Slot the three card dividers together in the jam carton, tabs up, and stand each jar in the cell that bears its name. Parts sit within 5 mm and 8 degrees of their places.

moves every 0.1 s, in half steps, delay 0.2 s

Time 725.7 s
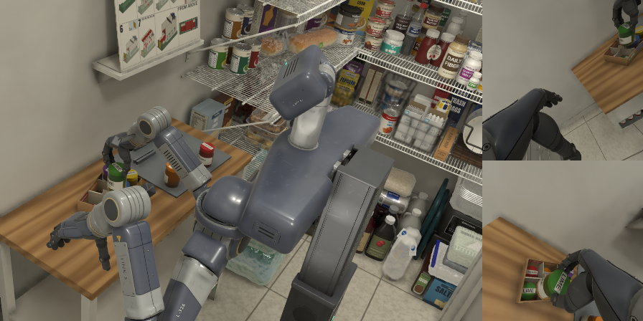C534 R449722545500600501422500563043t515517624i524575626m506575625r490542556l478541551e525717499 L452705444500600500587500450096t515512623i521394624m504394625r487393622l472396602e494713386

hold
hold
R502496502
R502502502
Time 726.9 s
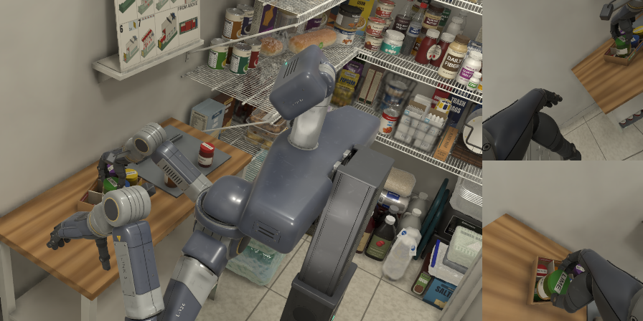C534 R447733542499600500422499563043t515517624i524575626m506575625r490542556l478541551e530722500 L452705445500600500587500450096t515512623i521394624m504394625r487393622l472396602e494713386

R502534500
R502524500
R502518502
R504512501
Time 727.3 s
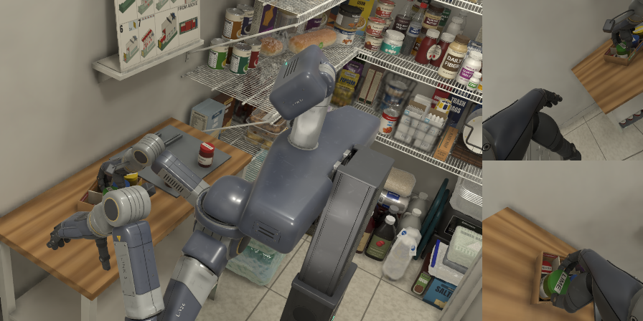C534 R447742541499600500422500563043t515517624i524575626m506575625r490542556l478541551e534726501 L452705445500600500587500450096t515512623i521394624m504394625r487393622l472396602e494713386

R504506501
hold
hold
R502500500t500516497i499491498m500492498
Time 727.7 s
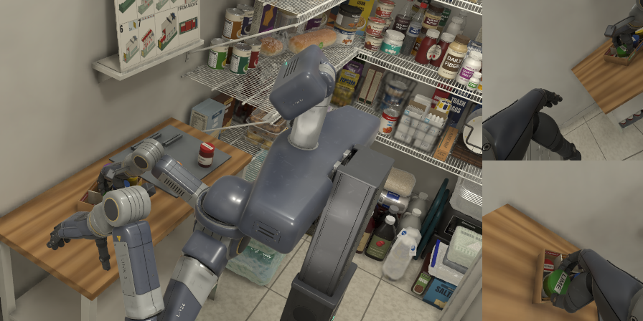C534 R447745541499600500422499563043t515517624i524575626m506575625r490542556l478541551e535727501 L452705445500600500587500450096t515512623i521394624m504394625r487393622l472396602e494713386

Rt500503500i500498500m500499500
Rt500499500i500501500m500501500
Rt500498500i500503500m500503500
Rt500497500i500504500m500504500
Rt500495500i500507500m500506500r500499501l500499501
Rt500493500i500508500m500508500r500499504l501498503
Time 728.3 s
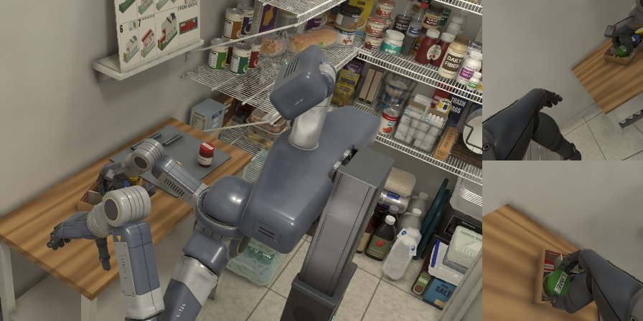C534 R447745541499600500422499563050t515514624i524578626m506578626r490542556l478541551e535727501 L452705445500600500587500450096t515512623i521394624m504394625r487393622l472396602e494713386

Rt500495500m500506500l501499505
Rr500499507
Rl500500502
R502492502r500499505l500500502
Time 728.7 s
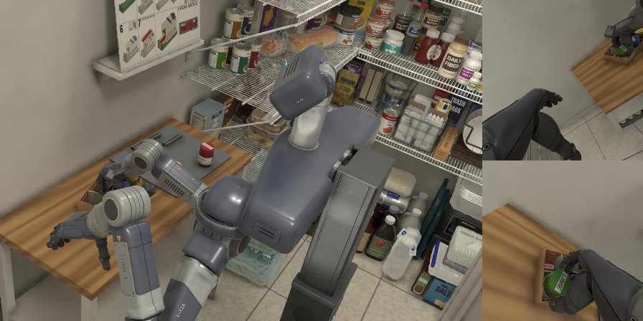C534 R447745541499600500422499563063t515508625i524585626m506586626r490541561l479540555e535727501 L452705445500600500587500450096t515512623i521394624m504394625r487393622l472396602e494713386

R502478502
R508466507l500500502
R519464522500502500500l500500502
R536472543500504500500
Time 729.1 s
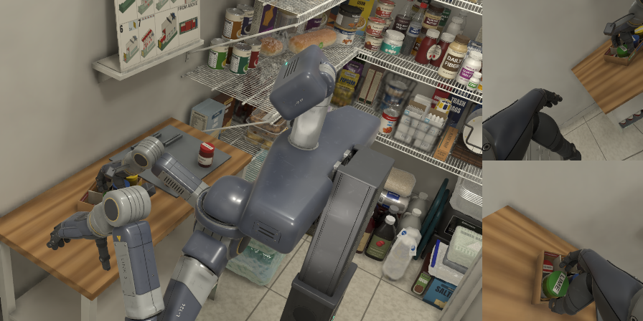C534 R448741542499600500422499563064t515507625i524586626m506586626r490540566l479539557e534726501 L452705445500600500587500450096t515512623i521394624m504394625r487393622l472396602e494713386

R550484563500506500500
R562494577500508498500l500500501e505512515
R567498582500508500500e504512518
R567498582500508500500e503514522
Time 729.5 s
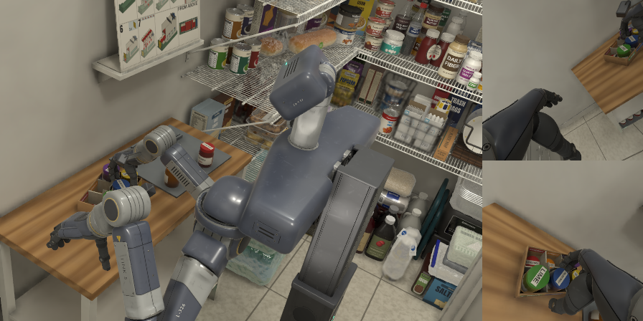C534 R457737554499600500425500566064t515507625i524586626m506586626r490540566l478539559e534728504 L452705445500600500587500450096t515512623i521394624m504394625r487393622l472396602e494713386

R567500582500508500500e500512527
R565500582500508500500
R565500582500508498500
R567498582500508498500
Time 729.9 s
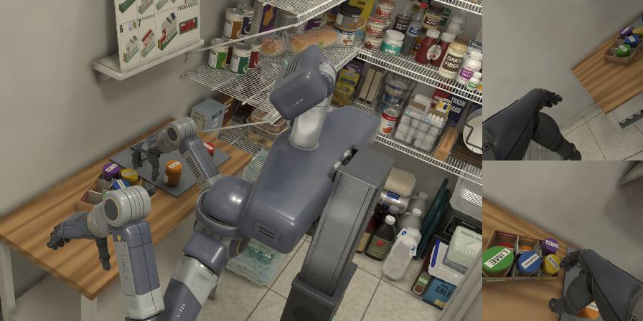C534 R471737572499600500429500570064t515507625i524586626m506586626r490540566l478539560e534730509 L452705445500600500587500450096t515512623i521394624m504394625r487393622l472396602e494713386

R566498580500508500500
R566500580500508500500e484500532
R565500582502508500500e481494535
R565500582502508500500
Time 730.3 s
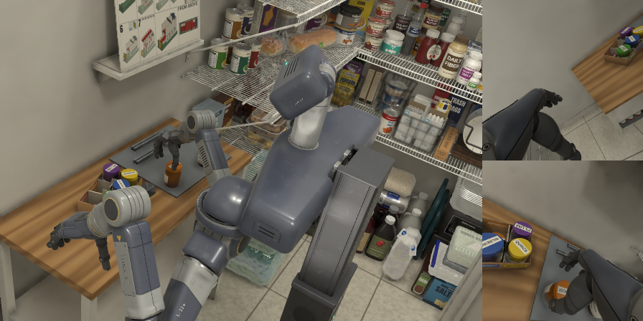C534 R485737590500600499433500574064t515507625i524586626m506586626r490540566l478539560e531731517 L452705445500600500587500450096t515512623i521394624m504394625r487393622l472396602e495713386

R567498582500510500500
R567498582500508500500
R565500582500508500500
R562500579500508500500e480486558
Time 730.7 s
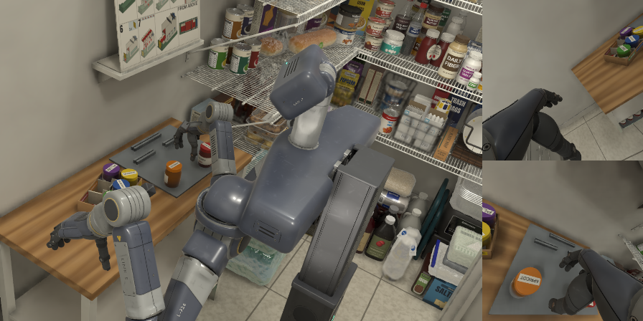C534 R499737607500600500438500578064t515507625i524586626m506586626r490540566l478539560e527730527 L452705445500600500587500450096t515512623i521394624m504394625r487393622l472396602e495713386

R558500569500506500500e483484553
R549500557502504500500e490488547
R536500541
R522498526500502500500
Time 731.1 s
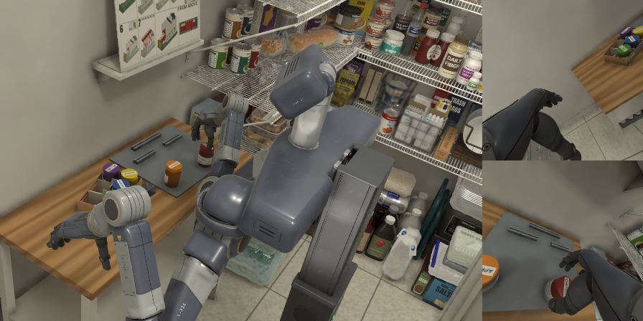C534 R510737621500600499441501581064t515507625i524586626m506586626r490540566l478539560e524727537 L452705445500600500587500450096t515512623i521394624m504394625r487393622l472396602e495713386

R511498512500502500500
hold
hold
hold
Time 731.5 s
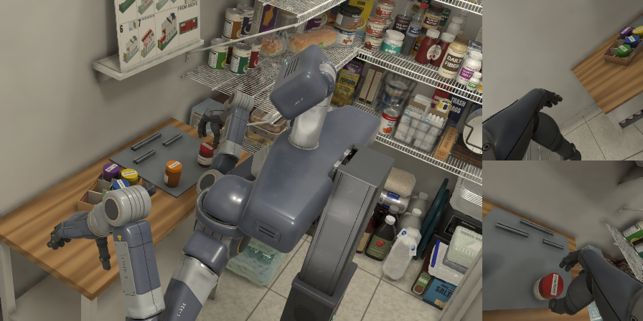C534 R514737626500600500442500582064t515507625i524586626m506586626r490540566l478539560e523726543 L452705445500600500587500450096t515512623i521394624m504394625r487393622l472396602e495713386

R502510500
R502520500
R502524500
R502520500
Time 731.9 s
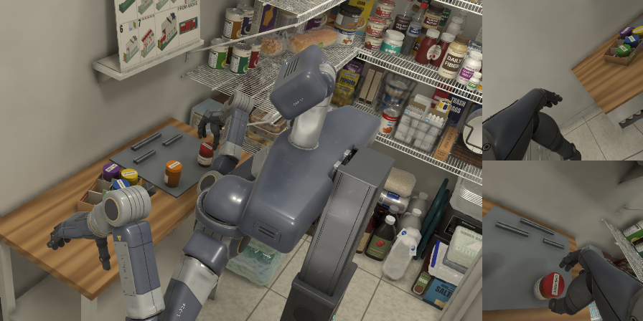C534 R514739626500600500442500582064t515507625i524586626m506586626r490540566l478539560e524727542 L452705445500600500587500450096t515512623i521394624m504394625r487393622l472396602e495713386

R502518500
R502516500
hold
hold
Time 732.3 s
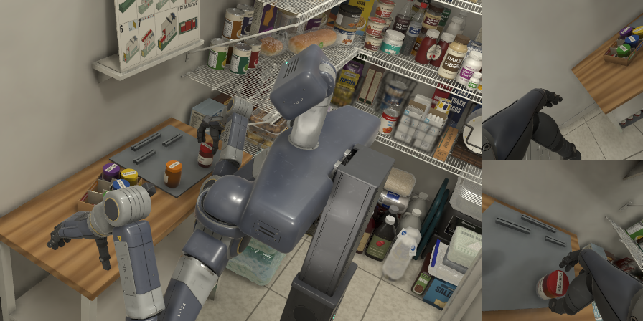C534 R514743626500600500442500582064t515507625i524586626m506586626r490540566l478539560e526729541 L452705445500600500587500450096t515512623i521394624m504394625r487393622l472396602e495713386

hold
Rt500504500i500496500m500495500
hold
Rt500504500i500496500m500495500
Rt500504500i500495500m500495500
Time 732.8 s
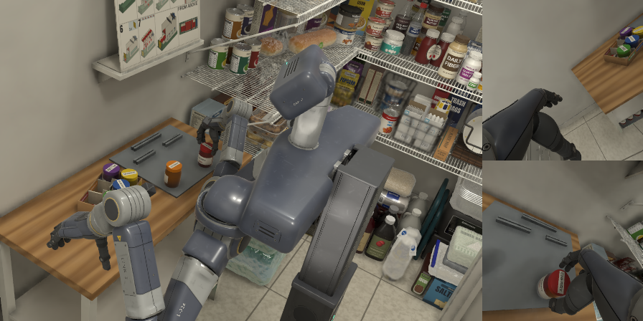C534 R514744626500600500442500582058t515510625i524583626m506582626r490540566l478539560e526729540 L452705445500600500587500450096t515512623i521394624m504394625r487393622l472396602e495713386

Rt500504500i500495500m500495500
Rt500504500i500495500m500495500
Rt500504500i500494500m500495500
Rt500504500i500494500m500499500
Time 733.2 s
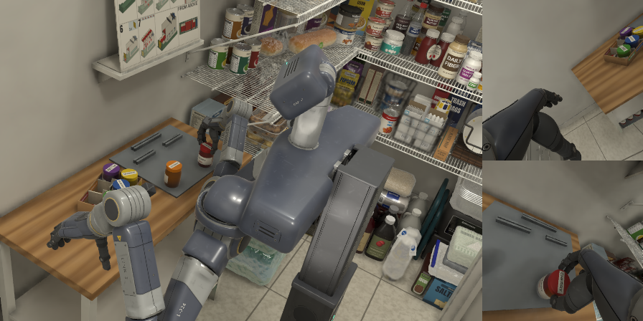C534 R514744626500600500442500582049t515514625i524578626m506578626r490540566l478539560e526729540 L452705445500600500587500450096t515512623i521394624m504394625r487393622l472396602e495713386

Rt500505499i499497499m500497499
Rt501516498i499494499m500493498r500500498l501500498
Rt502525495i498489497m500488496r500500497
Rt502526494i499488497m500488496l501500497
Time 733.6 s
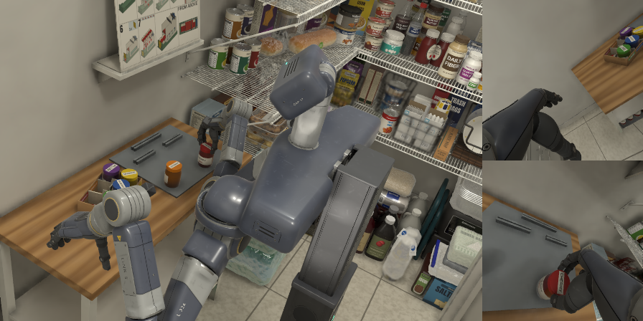C534 R514744626500600500442500582046t515515624i524576625m506576625r490540566l479539559e526729540 L452705445500600500587500450096t515512623i521394624m504394625r487393622l472396602e495713386

R502490500t502527494i499486497m500486496r500500497
R502470500r500500497l500500498
R497448495l500500498
R491436488r500500497l500500498e470470511
